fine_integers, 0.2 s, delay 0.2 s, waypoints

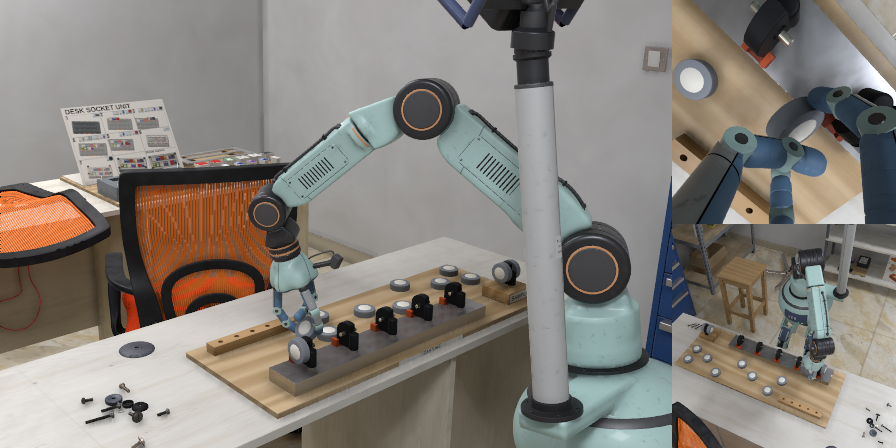R 427 224 99, -15 -25 -96, -24 95 -21, 43, tips 0 24 114, 30 13 149, -29 13 150. Base. Camera -651 1129 748, 71 -64 -30, -67 -75 2
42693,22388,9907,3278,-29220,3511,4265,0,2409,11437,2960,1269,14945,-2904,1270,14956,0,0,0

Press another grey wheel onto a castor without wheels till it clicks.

39034,20551,10058,676,-28568,11508,2901,0,2403,11436,1497,989,14617,-1480,941,14595,64,-37,4
